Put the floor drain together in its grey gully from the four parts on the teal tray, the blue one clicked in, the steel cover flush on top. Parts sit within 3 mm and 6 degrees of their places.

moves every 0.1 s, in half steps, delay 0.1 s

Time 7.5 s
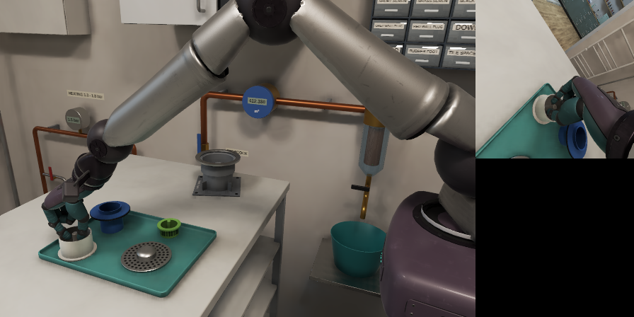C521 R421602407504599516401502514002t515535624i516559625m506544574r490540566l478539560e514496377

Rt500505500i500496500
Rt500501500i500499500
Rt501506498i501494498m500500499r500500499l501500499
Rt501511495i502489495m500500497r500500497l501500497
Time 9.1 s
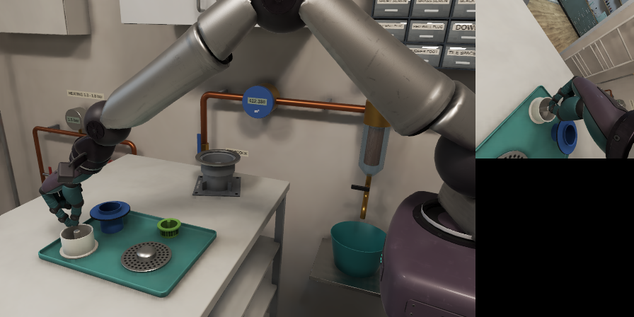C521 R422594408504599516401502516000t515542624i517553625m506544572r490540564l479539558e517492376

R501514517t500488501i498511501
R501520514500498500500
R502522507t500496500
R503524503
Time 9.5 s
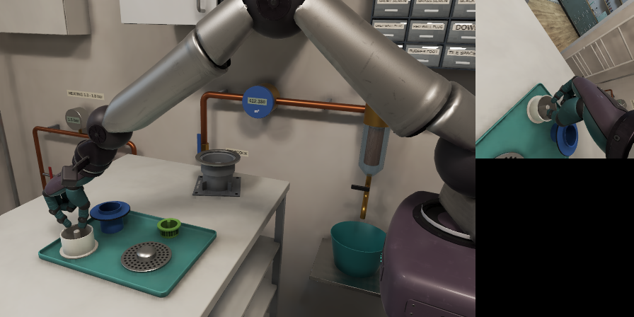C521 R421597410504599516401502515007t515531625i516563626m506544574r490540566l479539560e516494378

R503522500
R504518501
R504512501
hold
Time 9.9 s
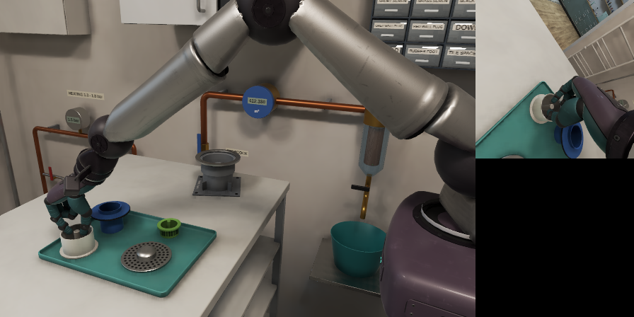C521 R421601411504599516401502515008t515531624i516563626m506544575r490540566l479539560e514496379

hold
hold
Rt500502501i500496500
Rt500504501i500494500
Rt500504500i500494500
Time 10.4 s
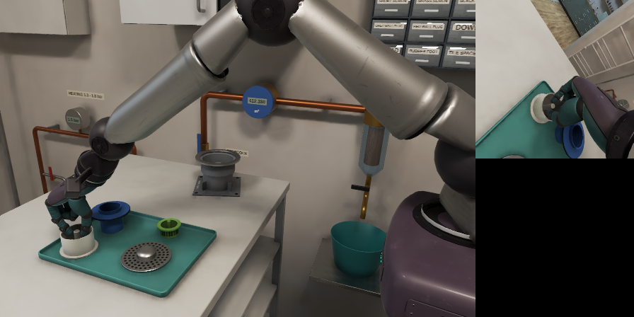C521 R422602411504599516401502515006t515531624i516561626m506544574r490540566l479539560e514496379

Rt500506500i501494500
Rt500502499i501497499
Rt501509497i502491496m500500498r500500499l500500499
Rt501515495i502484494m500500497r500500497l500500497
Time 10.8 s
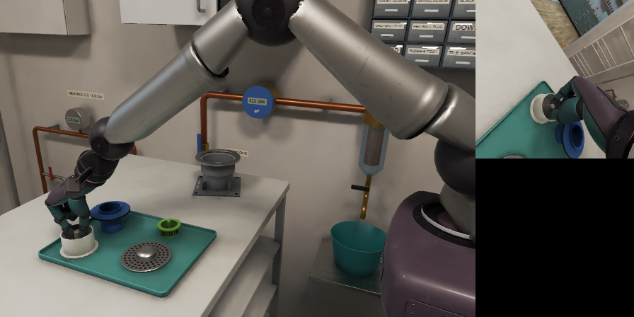C521 R422602411504599516401502515002t515534625i516558626m506544574r490540566l479539560e514496379

Rt502518494i503482493m500500497l501500497
Rm500500497r500500497
R502488501t502518494m500500497r500500497l501501497
R502474501m500500497
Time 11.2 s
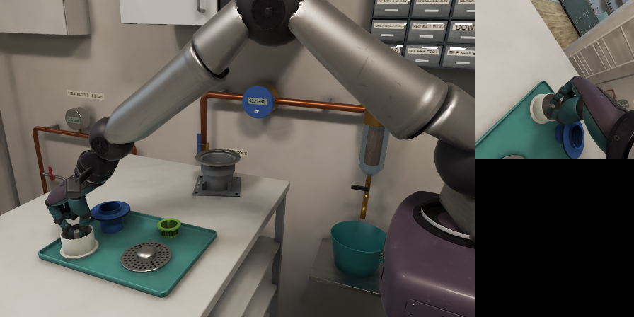C521 R422602411504599516401502515000t515535624i518556626m506544571r490540562l479539557e514496379

R502448501m500500497r500500497l500500498
R503424500500502500500m500500497r500500497l500500498
R508402507500506500500
R515388516500514500500t503517494m500500497r500501498l500501498
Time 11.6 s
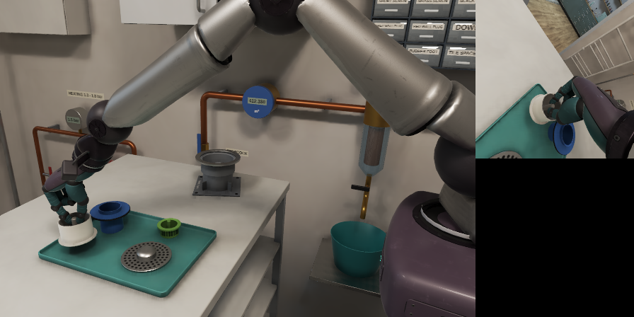C521 R421592411504599516401502516000t515535624i518556626m506544567r490540559l479540553e517492378

R534394537500518500500
R552412559500520500500
R568444580500520500500m500501498r499501499l500501499
R576470592500520500500
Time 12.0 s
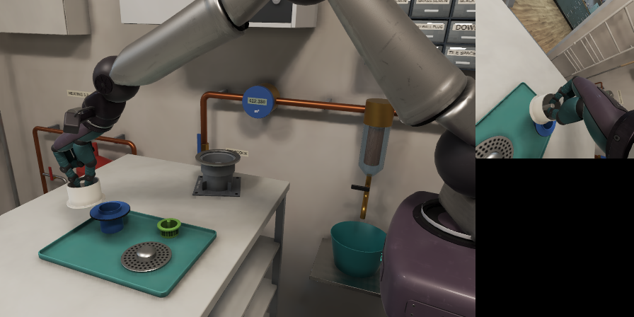C521 R427575418506599516403502526000t515535624i518556626m506544564r491541557l479540552e524483376

R581488596500520500500
R583496596500520500500t504517494r500502499l500501499
R583498596500520500500
R583498596500520500500
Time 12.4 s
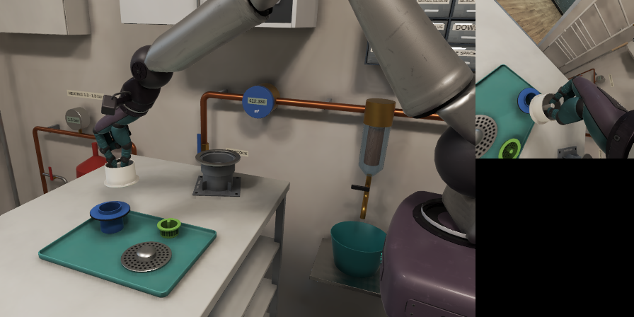C521 R441573435507599515407501538000t516535624i518556626m506545563r490542556l478542551e530478380

R582498598500520500500
R582498598500520500500
R582498598500520500500
R583498596501520498500
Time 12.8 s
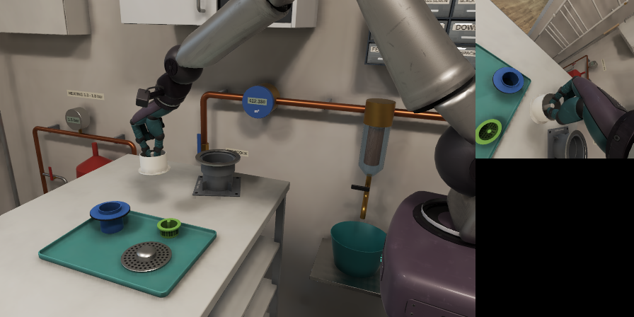C521 R456573452509599513413501549000t516535624i518556626m506545563r490543556l478542551e536475387

R582498598501520498500
R582498598500520500500
R582500598500520500500
R583500596500520500500
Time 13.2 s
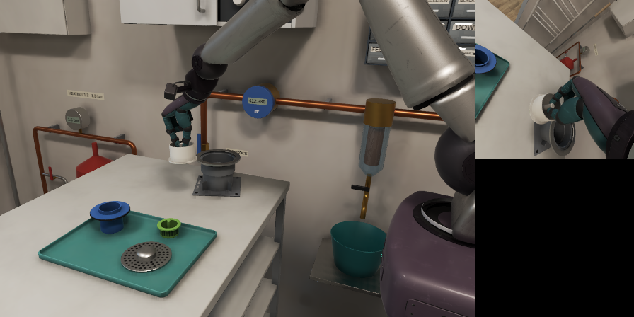C521 R470573470511599512420502559000t516535624i518556626m506545563r490543556l478542551e540474393

R582502595500520500500t504517494
R582504595500520500500
R570510582500516500500
R554516563500512500500
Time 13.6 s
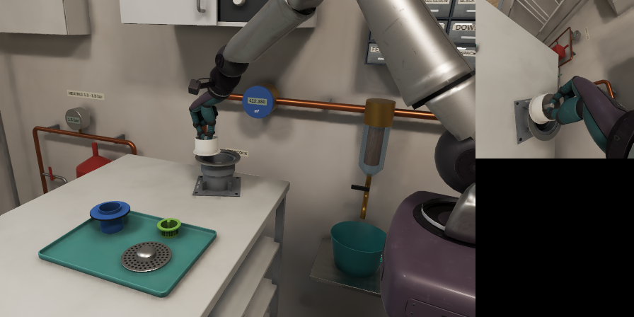C521 R484574487513599510428502569000t517535624i518556626m506545563r490543556l478542551e544476402

R531514535502508501500
R517508514
hold
hold
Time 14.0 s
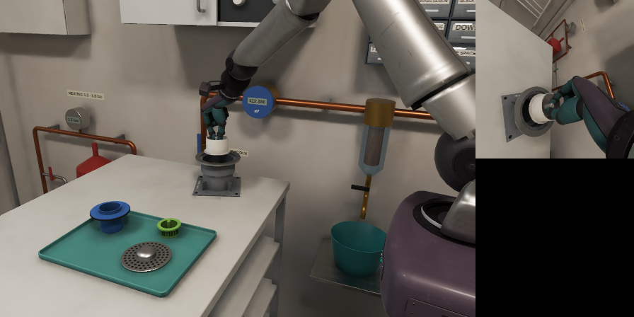C521 R490576493513599510431501572000t517535624i518556626m506545563r490543556l478542551e545478406

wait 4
R500498497
hold
hold
hold
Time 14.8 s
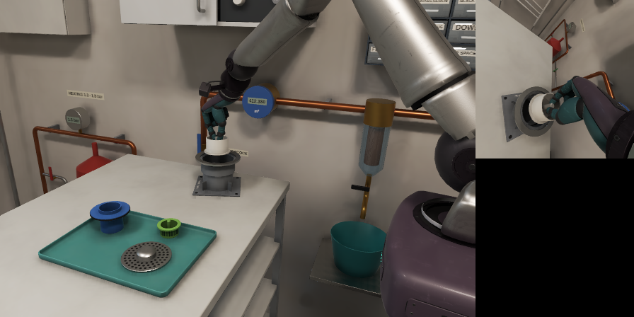C521 R490576493513599510431501572000t517535624i518556626m506545563r490543556l478542551e545477406

R504518501
R504536501
R504552501
R503554500
R503552500500500500500
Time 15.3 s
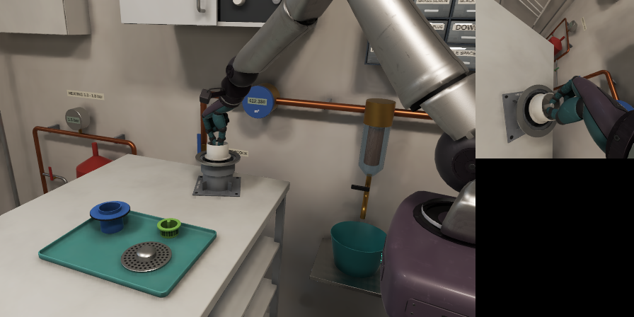C521 R490581493513599510431501572000t517535624i518556626m506545563r490543556l478542551e544479408

R501550498
R501552498
R501556498
R501554498
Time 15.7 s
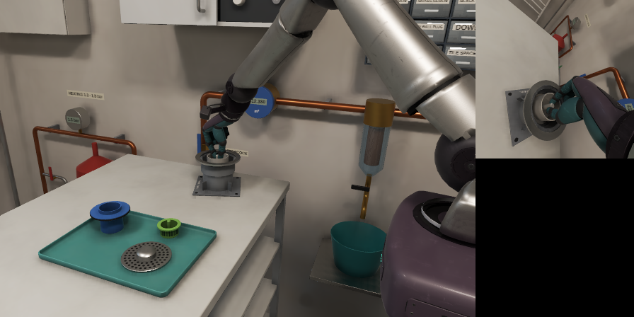C521 R490591493513599510431502572000t517535624i518556626m506545563r490543556l478542551e541484412

R501548498
R501536498
R503526500
R503514500
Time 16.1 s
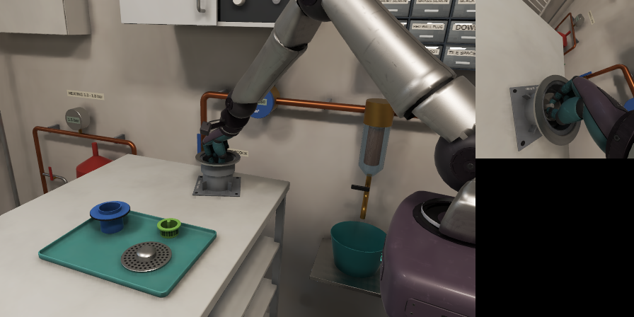C521 R490600493513599510431502572000t517535624i518556626m506545563r490543556l478542551e539488415

R503506500
hold
hold
R501500498
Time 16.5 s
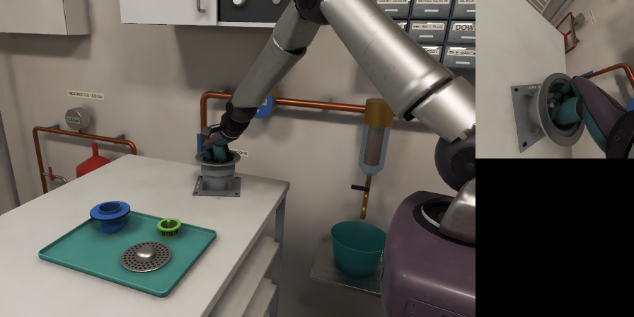C521 R490602493513599510431501572000t518535625i518556626m506545563r490543556l478542551e539489416

Rt503513496i501487495
Rt501505499i500495499
Rt500499500i500501500
Rt500497500i500503500
Rt500497500i500503500
hold
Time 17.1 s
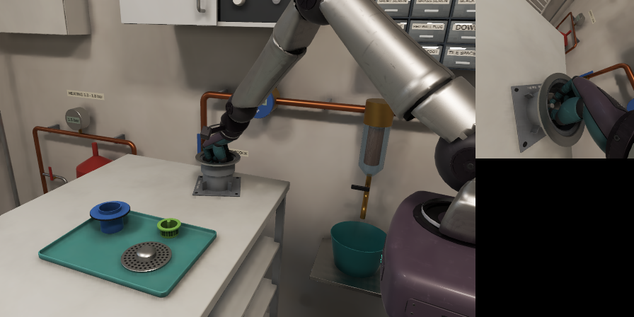C521 R490602493513599510431501572004t518533625i518558626m506545563r490543556l478542551e539489416

Rt499500500i500503500m500500502r500499501l500499501
Ri499502500m500499506r500499502l501497503
Rt498501499i498501499m500498507r500498506l500499504
Rm500499507r500499504l501498504
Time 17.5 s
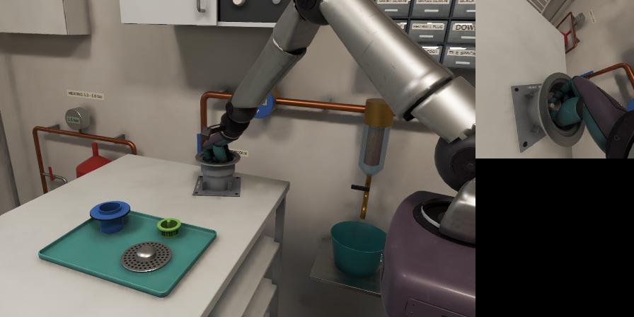C521 R490602493513599510431502572006t517532625i517562626m506544567r490542558l478540552e539489416

Rt499500500m500499504r500497504l501499506
Ri499500500m500500502r500498503l501499504
Rm500500502r500499503
Rl500500501
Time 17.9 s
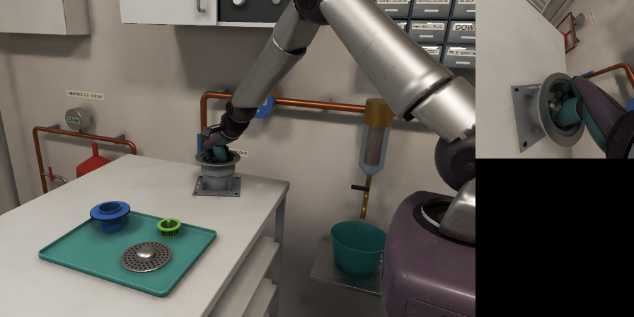C521 R490602493513599510431502572005t516532625i516562625m506543572r490539564l479539558e539489416

Rm500501502l500500501
Rr500501501
R501494498t500494500i500506500r500501501
R501476498t500482500i500517500r500501502
R501450498t500479500i500521500
R497414497500498503500i499520500
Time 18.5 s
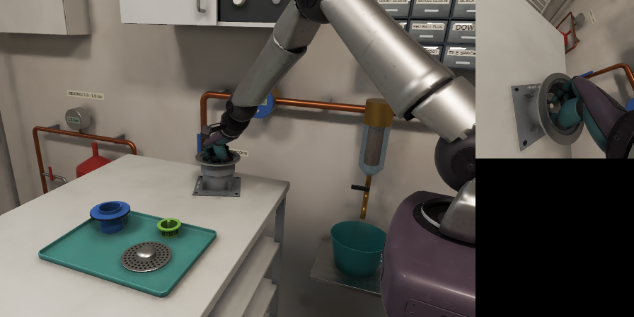C521 R490600493513599510431502572016t516524625i516567625m506544574r490540566l479539559e539489415

R488392490500494506500t499485499i499519499
R468400464502488510500t499489499i499515499
R449424437502482513500t500498500i500504500
R427456416503480515500i500497500
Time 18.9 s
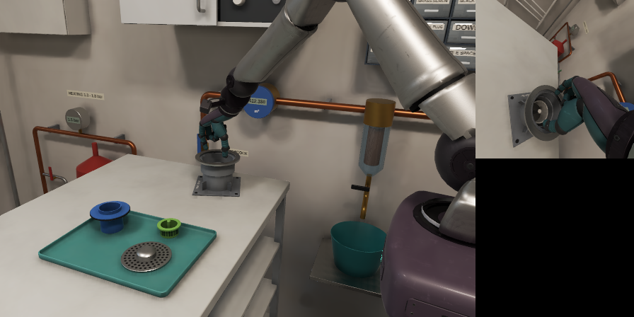C521 R487584490508599512428498569044t515508624i515589625m506544574r490540566l479539559e545480410

R420478406503480515500t500503500i500494500
R417492404501480517500t500502500i500496500
R417498404501480517500
R417498404503480518500
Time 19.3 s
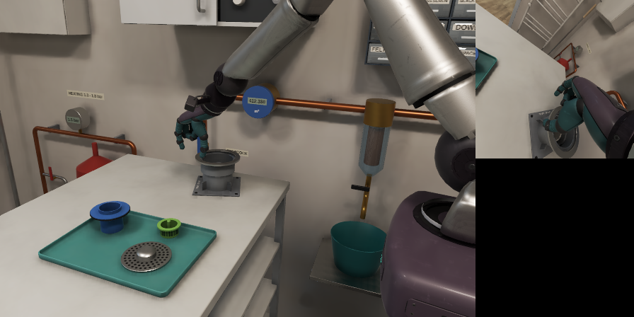C521 R472580473497599513420490559039t515510624i515584625m506544574r490540566l479539559e547476405

R417498404503480518500
R417500404503478518500
R417500404503478518500
R418500405503480518500
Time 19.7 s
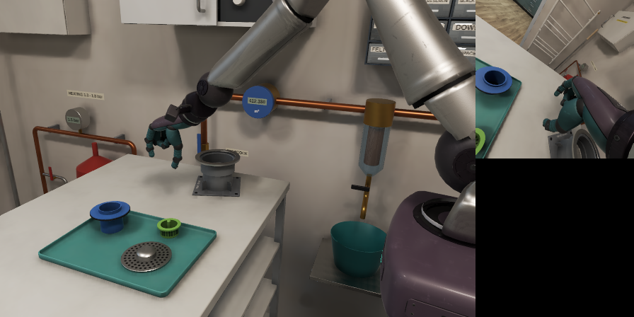C521 R456580456485598514415480548038t515510624i515584625m506544574r490540566l479539559e546476404

R417502404501480517500
R417510404501480517500
R420518409501480517500e469534521
R440528429503482515500e472540532
